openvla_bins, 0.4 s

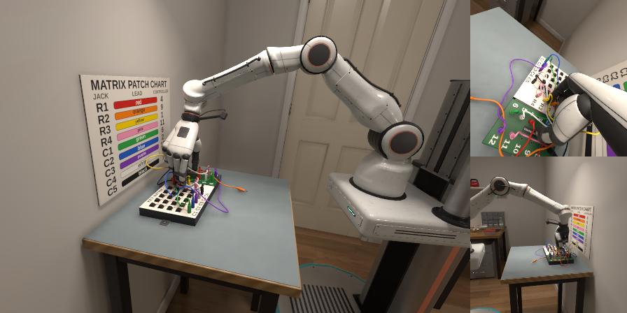R -171 65 799, -6 83 56, -27 53 -80, 45, tips 21 20 177, 21 111 178, 9 61 105, -14 57 94, -30 55 85. Base. Camera 413, 9 -94 -34

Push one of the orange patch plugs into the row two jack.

125 131 118 128 128 128 86 128 128 128 128 129 128 127 129 128 128 128 128 128 128 128 128 128 128
